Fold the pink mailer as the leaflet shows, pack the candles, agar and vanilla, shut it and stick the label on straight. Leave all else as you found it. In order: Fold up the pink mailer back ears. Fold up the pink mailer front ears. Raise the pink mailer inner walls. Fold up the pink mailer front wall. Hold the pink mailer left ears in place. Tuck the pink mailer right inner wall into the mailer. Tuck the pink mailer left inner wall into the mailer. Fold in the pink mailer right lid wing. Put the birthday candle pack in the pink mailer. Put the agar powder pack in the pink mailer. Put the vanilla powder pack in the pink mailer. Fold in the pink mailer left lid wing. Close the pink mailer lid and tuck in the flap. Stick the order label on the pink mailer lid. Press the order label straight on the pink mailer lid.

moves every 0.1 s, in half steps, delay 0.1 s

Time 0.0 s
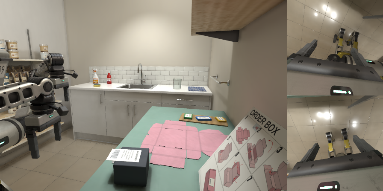C512 R414572383500600500491500400110e391530315 L392550453500600500492500400110e341520498

hold
R500498500 L500498500
R500490500e500490500 L500490500e500490500
R500478500e500478500 L500478500e500478500
R500468500e500468500 L500470500e500468500
R500462500e500462500 L500462500e500462500
R500454500e498458501 L500452500e499458498
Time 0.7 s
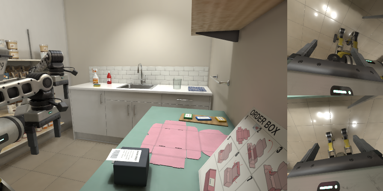C512 R414568383500600500491500400110e391526316 L392546453500600500492500400110e341515498

R500450500e499458503 L500450500e501456497
R500452500e499458503 L500454500e501458497
R500458500e500460500 L500458500e500460500
R500464500e500460500 L500462500e501460502
R500462500e500460500 L500462500e501460502
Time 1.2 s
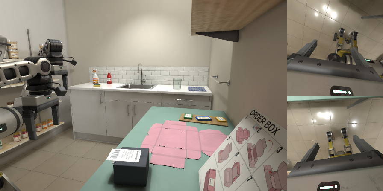C512 R414555383500600500491500400110e391514316 L392533453500600500492500400110e341504497

R500458500e500460500 L500460500e500460500
R500460500e500460500 L500460500e500460500
R500464500e500460500 L500462500e500460500
R500460500e500460500 L500460500e500460500
R500460500e500460500 L500460500e500460500
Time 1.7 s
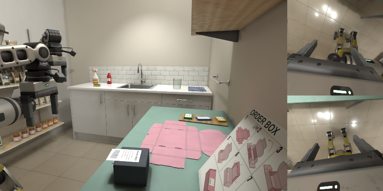C512 R414545383500600500492500400110e391503316 L392523453500600500492500400110e341493497

R500458500e500460500 L500458500e500458500
R500462500e500460500 L500462500e500458500
R500460500e500460500 L500460500e500460500
R500460500e500460500 L500460500e500460500
R500460500e500460500 L500460500e500460500
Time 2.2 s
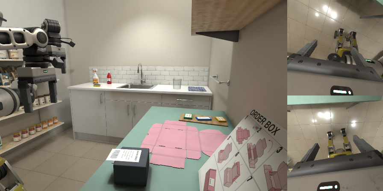C512 R414534383500600500491500400110e391492316 L392512453500600500492500400110e341482497

R500460500e500460500 L500460500e500460500
R500460500e500460500 L500460500e500460500
R500460500e500460500 L500460500e500460500
R500462500e500460500 L500462500e500460500
R500464500e500460500 L500464500e501460502
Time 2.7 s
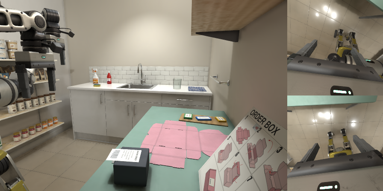C512 R414523383500600500491500400110e391481316 L392501453500600500492500400110e341471497

R500468500e501462497 L500468500e500462504
R500478500e503470496 L500478500e500470504
R500488500e502484499 L500488500e499484503
hold
hold
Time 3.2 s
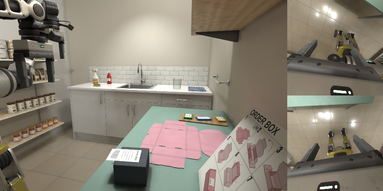C512 R414516383500600500491500400110e391473315 L392494453500600500492500400110e341463498

hold
B501500505
B501500514
B502500525
R499500503 L499500503 B503500535
B505500544
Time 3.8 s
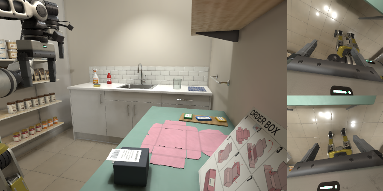C512 R415516386500600500495500400110e394473318 L390493455500600500496500400110e338463498

R501500502 B506500552
B506500560
B506501566
B507501572
B508501576
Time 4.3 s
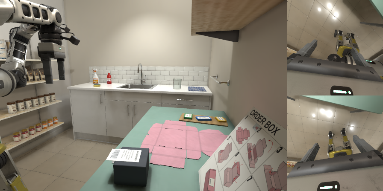C512 R418516404500600500516500401110e412473333 L380493467500600500516500401110e319463498

B508500579
B508500580
B508501580
L498500501 B508501579
B507501577
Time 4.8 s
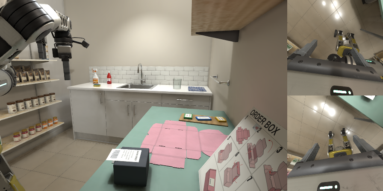C512 R416516430500600500544500410110e431473360 L361493478500600500544500410110e294463491

B507500573
B507500568
B506500562
B505501555
B505500546
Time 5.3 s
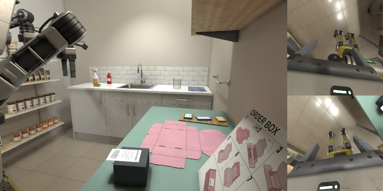C512 R407516452500600500566500425110e440473389 L341494484500600500566500425110e273463478

B504500537
L504500498 B503500528
B502500518
R501500497 L500500500 B501500508
R502500499 B504500501
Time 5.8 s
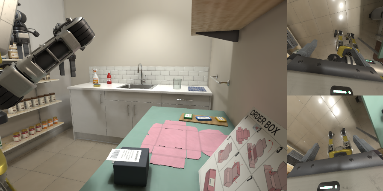C512 R401516461500600500575500434110e442473403 L332494485500600500576500434110e265463470

B511500499
L504500503 B520500500
B529500500
B538500500
B545500500
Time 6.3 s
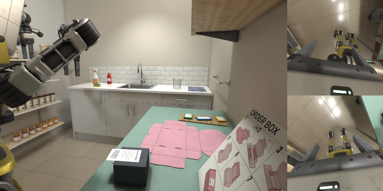C512 R406516467500600500576500435110e447473409 L337493491500600500576500435110e270463476

L501500502 B551500500
B557500500
B562500500
B566500500
B568500500
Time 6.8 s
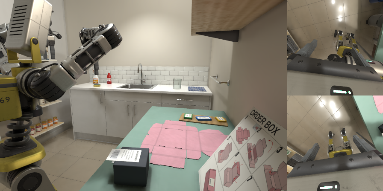C512 R425516489500600500576500435110e466473431 L355493512500600500576500435110e289463498

B569500500
B570500500
B569500500
B567500500
B564500500
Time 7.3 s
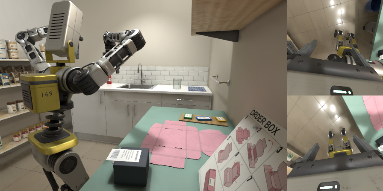C512 R450516517500600500576500435110e491473459 L380493541500600500576500435110e314463526

B561500500
B555500500
B549500500
B542500500
B535500500
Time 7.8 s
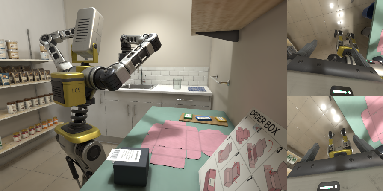C512 R471516542500600500576500434110e511473483 L401494565500600500576500435110e334463550

B526500500
B518500500
B509500500
B503500497
B500500491
